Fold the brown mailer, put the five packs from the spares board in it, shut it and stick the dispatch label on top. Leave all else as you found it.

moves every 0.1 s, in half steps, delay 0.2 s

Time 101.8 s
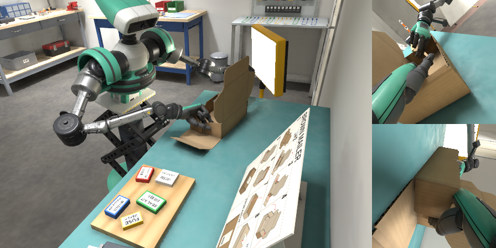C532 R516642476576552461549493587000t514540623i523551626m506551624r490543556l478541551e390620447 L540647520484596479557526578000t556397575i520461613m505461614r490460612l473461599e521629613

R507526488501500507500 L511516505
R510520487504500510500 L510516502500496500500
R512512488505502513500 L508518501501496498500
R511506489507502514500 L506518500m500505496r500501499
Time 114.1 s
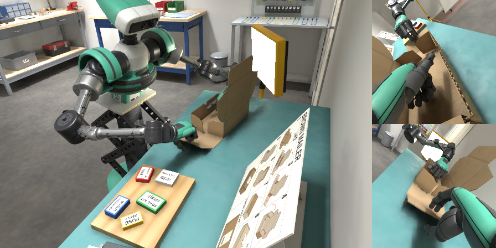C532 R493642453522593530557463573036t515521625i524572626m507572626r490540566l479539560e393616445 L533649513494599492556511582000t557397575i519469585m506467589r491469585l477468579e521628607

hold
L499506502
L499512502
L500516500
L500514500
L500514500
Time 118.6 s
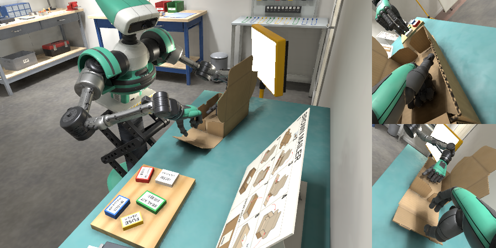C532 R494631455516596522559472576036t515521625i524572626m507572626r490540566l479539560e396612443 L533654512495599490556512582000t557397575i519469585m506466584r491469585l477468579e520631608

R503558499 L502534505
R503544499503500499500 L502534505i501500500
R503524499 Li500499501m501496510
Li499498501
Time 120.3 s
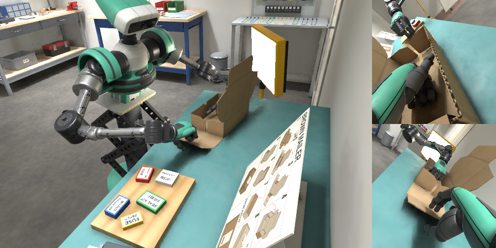C532 R493642453522593530557463573036t515521625i524572626m507572626r490540566l479539560e394616445 L533655512495599490556511582000t557397575i520470584m505466583r491469585l477468579e520631608

R521498522i500493500m500494500 Li499499501
R522498525t500505500i500493500m500494500 Li501501502m500495511
R521496522t500505500i500493500m500494500 Li502502502m499496510
R515494515t500505500i500493500m500494500 Li503503503m497496510
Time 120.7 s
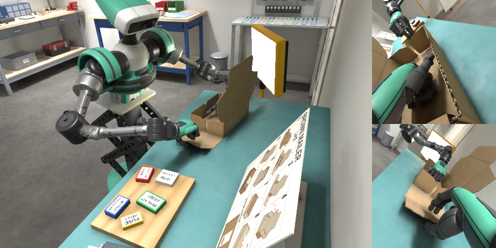C532 R496642457522593529557463573021t515528625i524563626m507564626r490540566l479539560e395617445 L533655512495599490556511582000t557397575i519468585m508466583r491469585l477468579e520631608

R509496508499500502500t500500499i500493500m500494500 Li502503503
R507498503t500498500i500493500m500494500 Lm497496510
R509496504i499493500m500494500 Li499501502m498496510
R509496504499500502500m500494499 Li497498501m499496510
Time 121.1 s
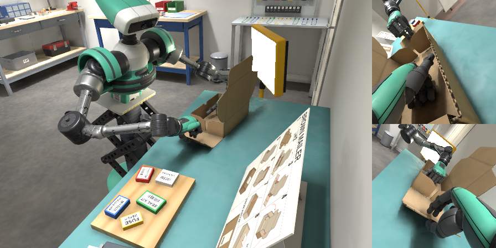C532 R497640459521593529557464574012t515529624i524555626m507557626r490540566l479539560e397617445 L533654512495599490556511582000t557397575i521471586m505466583r491469585l477468579e520631608

R508496506t500504499i499497499m499499499 Li497495500m502496510
R507496505497500501500t500510498i499496498m499498498r500500498l500501498 Li498493500m503496510
R509494504497500501500t501514496i499495497m499497497r500500497l500500497 Li500493501m503496510
R509490504497500503500t501513496m500496497r500500497 Li501495503m502496510r501500500
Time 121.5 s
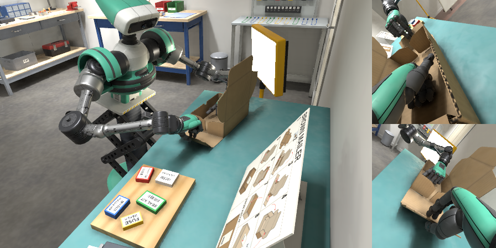C532 R498639460521594528557465574006t515531624i523549625m506553624r490540566l479539559e397617445 L533655512495599490556511582000t557397575i518468584m505466583r491469585l477468579e520631608

R513480510492500508500t501511497i499494498m500496499r500500497l501500497 Li502499504
R521458522483500515500i498493498r500500497 Li503503503
R529440534474500520500r500500497l501501498 Li503506500m498497509
R536434543474500521500t501511497i498492497m500495498r500500497l500500498e568458494 Li503508498m497497509r499500500
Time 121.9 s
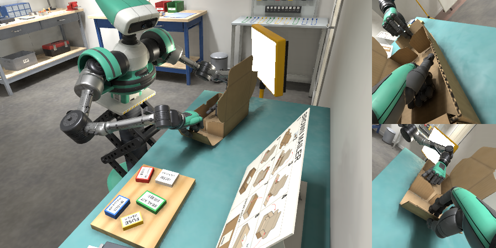C532 R499635462516596522559472576000t515535623i523549625m506550624r490540562l479539556e401615444 L533655512495599490556511582000t557397575i520466585m508466583r492469585l477468579e520631608

R541442548476500520500l500500498 Li501508497m497497510
R543450553480500516500i498492497r500501497l500500498 Li498506499m497496510
R546460556486500512500 Li496500501r499500501
R548468561491500507500 Li497495502m500496511r500500502
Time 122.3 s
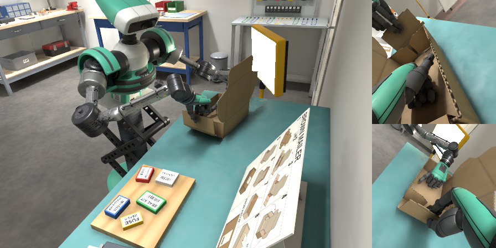C532 R506623472502600504561496579000t516535624i524548625m507549624r491540558l479540553e415608444 L533655512495599490556511582000t557397575i521476583m503467582r491470584l477468579e520631608

R546478556493500506500t501512496i497491496m499494497r499501499l500501499 L502536505i499494502m502495511
R533488540 Li501492503m503495511r501500502
R520490519 Li502492502
R508492506t501513496i497492497r500501499l500501499 L502536505i502492504m502495511r501499502
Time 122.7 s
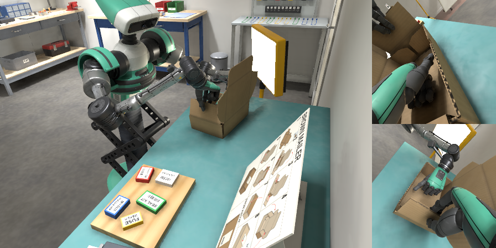C532 R513619481498600500561501579000t515535624i524548625m507549624r490541557l479540552e427605447 L533655512495599489556511582000t557397575i519470584m505466583r491470585l477468579e520631608

Li501495505
Li500499506m500495511r500499501
Li499503502m498496510r499499500
R504502500t502512497i498494498m499496498r500501499 Li497507499m497496510r498499499
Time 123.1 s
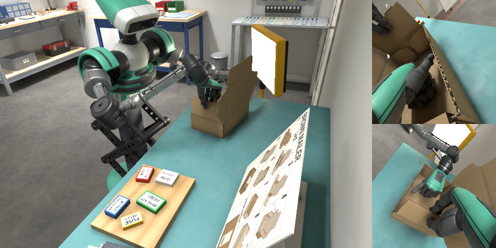C532 R514619482499600500561501579000t515534624i524547625m507549624r490542556l478541551e428604447 L533655512495599489556512582000t557397575i521465585m508466584r492469586l477468579e520631608

Rt501505499i499498499m500498499r500501500 Li497507498m497497510r498499499
R503498497t500499500i500501500m500501500r500499500 Li497507497m497496510r498500499
R502496496r500499500 Li499505499r499501501
R500494494t500500499i500503501m500503500 Li501501502m500495511r501501502
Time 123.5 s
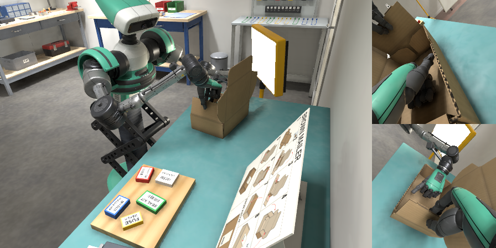C532 R514618482499600500561501579001t515532625i523547624m507549624r490542556l478541551e428604447 L533655512495599490556511582000t557397575i517472583m504467583r490469584l477468579e520631608

R491468481509500495500t500500499i501505501m500503500 Li502497503m502495511r503502503
R479436463516500487500t500498499i501508501m500506500r500500501l500500501 Li502493503m503494512r503501503
R460434435526500480500t500491500i502522501m500514501r500499504l500499501e438498478 Li502492503r503501503
R447456419529500478500t500486500i502524500m500518501r500499503l500498505e421508477 Li502492502m502494512r502500502
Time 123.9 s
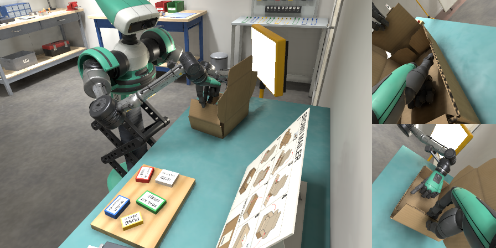C532 R511612478503600505561494579005t515530624i523548625m507552624r490542556l478541551e425604446 L533655512495599489557511582000t557397575i519472584m505467584r492470585l477468579e520631608

R449478420527500481500t500491500i500518499m500514501r500499506l500499503 Li502492503r500498501
R463486439521500487500t500497500l501499505 Li501495504r498497499
R482494466512500492500t500503500i499502500r500499503l501499504 Li500500506m497496510r496496498
Rt500504500m500501500r500500502l501499504 Li498504501r496496499
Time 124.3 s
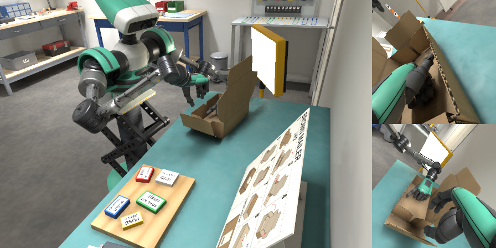C532 R501604464518596523559471576037t515519624i524571626m507570625r490540563l478539556e411605443 L533655513495599489556512582000t557397575i521464584m509466585r492469585l477468579e520631609

Rr500500502 Li496507498m497497509r498499500
Li495507498m497497509r500502501
Rr500500502 Li495507497r502503501
R505502498 Li498504500r503504501
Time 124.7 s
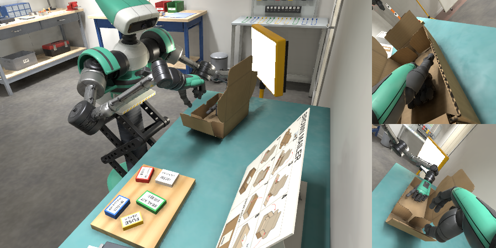C532 R501604464519595524558469575034t515522624i523571625m507571625r490540565l479539559e410606442 L533655512495599490556512582000t557397575i517471583m505467584r489467584l477468579e520631608

Li503500502m502495511r504504502
Li504496503m503494512
R507504499 Li504494503m503493512r501501502
Li503492503m502492513r498499502
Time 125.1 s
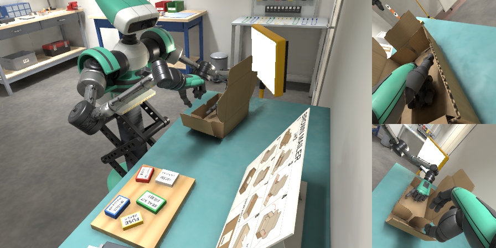C532 R501604464518595524558470575034t515522624i523571625m507571625r490540566l479539559e410606442 L533655512495599489557511582000t557397575i518472584m506467584r494472585l477468579e520631608

Li502492502r496496502
Li501492503m499493512r496493501
Li500495505m497495510r497492502
Rt502501501i500502500 Li498500505m497497509r498493501
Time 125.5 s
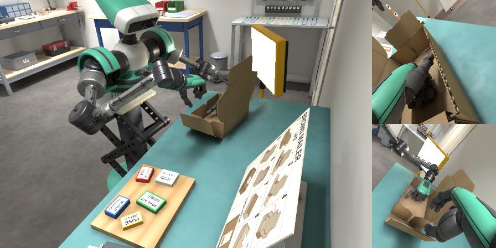C532 R501604464518595524558470575034t515522624i523571625m507571625r490540566l479539559e410606442 L534655513495599489556512582000t557397575i521465584m509465586r490469585l477468579e520631609

Rt522510500i501515501m500510503r500499503l500500501 Li497505501m497498508r500498500
Rt545531489i502539495m500527504r499503524l500498509 L499536502506500502500i496507498m497499507r503503500
Rt549550472i503557481m499561492r495537551l494515536 Li497507498m497499507r504508498
Rt527561458i502552474m498563481r492590537l484556541 L502536505i499507497r504507498
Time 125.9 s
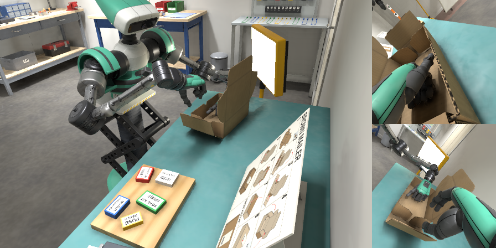C532 R501604464518595524558470575040t550541620i525599624m507591629r490539582l479537566e410606442 L533655512495599490556511582000t557397575i517470584m504468584r490466585l477468579e520631608

Rt498554459i501528482m498544479r494595507l478579517 Li502504500m501496510r505507498
Rt485534474i500510491l486563493 Li504499503m503494512r503506499
Rt488513491i500506493m499510491r500521486 Li504494505m503492513r500503501
Rt493503500m500507494r500507494l501511490 Li503492503m502491514r496499503
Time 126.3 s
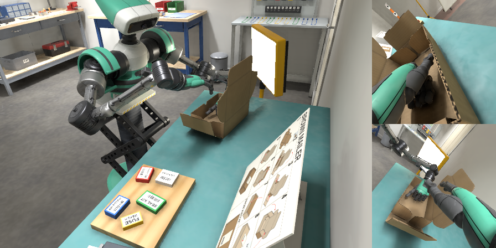C532 R501604464518595524558470575027t563600575i527638602m505646609r483635606l459611596e410606442 L533655512496599490556511582000t557397575i519475583m505469584r495473583l477468579e520631608

Rt497501500i498494507m499487510r502487511l506496505 Li501492502r496495502
Ri497495507m499483514r504483512l505496505 Li499492503m499492513r498495501
Ri496485513m499482514r503483512l502488510 Li498493505m497493512r499494500
Ri498484512m499481511r500481509l498485510 L501536503i498497506m497494511r500494500
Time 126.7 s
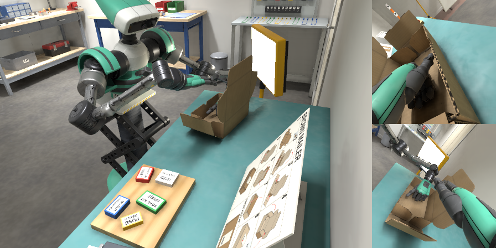C532 R501604464518595524558470575018t555604574i524637605m504637617r486626613l464615594e410606442 L533655513495599489556511582000t557397575i521465584m508466586r491470585l477468579e520630608

Ri500483512m499480509r500481508l499485509 Li497502504m497496510r500497500
Ri500482510m500480508r500481507l501484507 Li497506500m498497509r500501500
Ri499481508m500479506r501480504l503484506 Li498507498m498498508r500503500
Ri499481507m501479504r501480503l503484504 Li502508497m500498508
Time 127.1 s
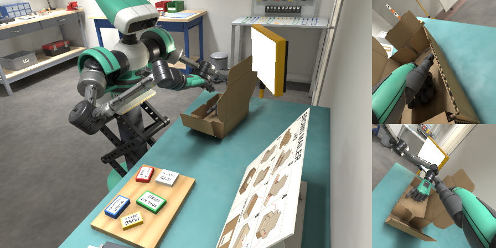C532 R501604464518595524558470575000t556604574i523615620m503615627r486606622l464597605e410606442 L533654512495599489556512582000t557397575i517467585m504467586r491467585l477468579e520631608

Ri499483504m501483502r501485501l502487502 Li503507499m502497509r501503501
Ri499488502m500488500r501489499l501492501 Li504502501m503495510r501503501
Ri500492501m500491499r501493498 Li504496504m502494512r501503502
Ri500492500m500493498r500494498 Li502492503m501492513
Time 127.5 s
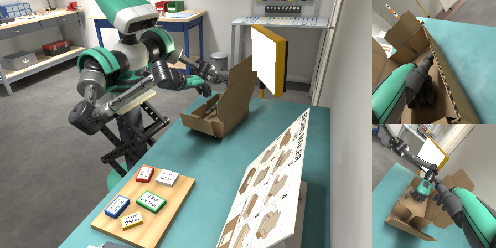C532 R501604464518595524558470575000t556604574i522592627m504592631r487584624l466579609e410606442 L533655512496599490556511582000t557397575i520476583m505468585r491470584l477468579e520631608

Ri500492500m500494498 Li500492503m500491514r500500503
Ri500494499m500494497r500498499 Li497492502r499497502
R500504489502500501500i500494499m500495497 Li498492503m498492513r499495501
R492506477504500500500i500494499m500495497 Li498495504m497493512r498494500
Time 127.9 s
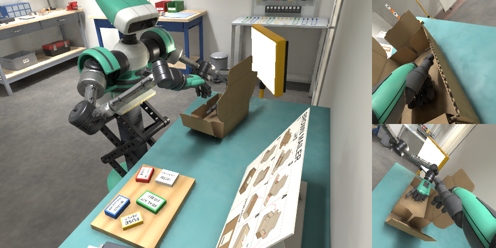C532 R501604464518595524558470575000t555604574i522582627m504582628r487578622l467579609e410606442 L533655513496599489556511582000t557397575i520466584m508466587r491471586l477468579e520630608

R486508470505500498500i499494499 Li498499506m497495510r499494499
R486508470506500496500m500498499 Li497504501m497496509r499497498
R488508471506500496500 Li499508498m498497508r500502499
R489508469 Li502508498m500498508r501504500
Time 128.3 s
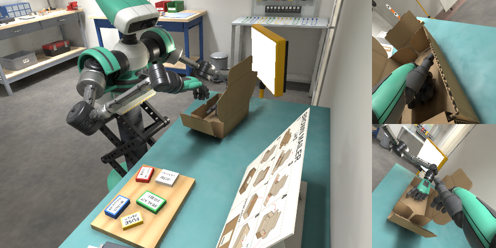C532 R498605460520594527558466574000t555604574i521576626m504578626r488578622l467579609e407607442 L533654513495599489556512582000t557397575i517466586m504466587r490464584l477468579e520631609

R488508471503500497500 Li503508497m502497509r501504501
R488508473503500497500 Li504504500m503496510r502505501
R488508473505500498500 Li504499503m503495511r502505501
R489508474505500498500 Li501495503m502493512r502505501
